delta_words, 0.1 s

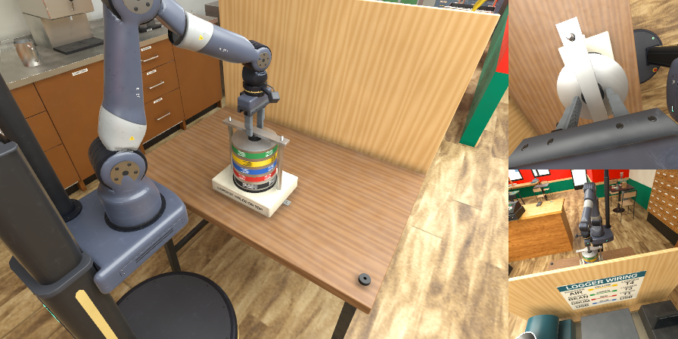R -1 500 814, -1 100 0, -58 -1 -81, 48. Base. Camera 758, 0 63 77, 100 1 0

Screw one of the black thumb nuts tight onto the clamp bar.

R up 28 away 8 ccw 1 B500500500
